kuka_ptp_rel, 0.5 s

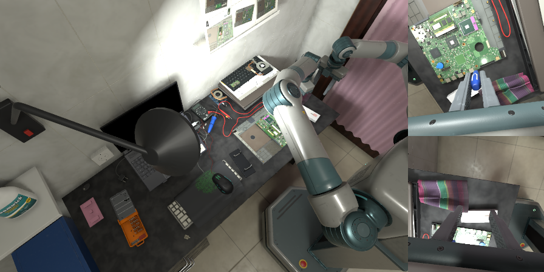R joints 72 62 -63 122 88 -103 -32, 497 -349 148, 0 0 -100, -100 1 0, 61. L joints 106 -15 -114 73 114 -69 153, 552 -213 120, 0 0 -100, 96 -29 0, 19. Torso joints 626. Base. Camera 252 577 1131, 39 -27 -88, -65 -76 -5

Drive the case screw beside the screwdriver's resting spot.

L: PTP_REL {A1 0.07, A2 0.10, A3 0.08, A4 0.05, A5 0.02, A6 -0.09, A7 -0.04}
L: GRIP(0.0)
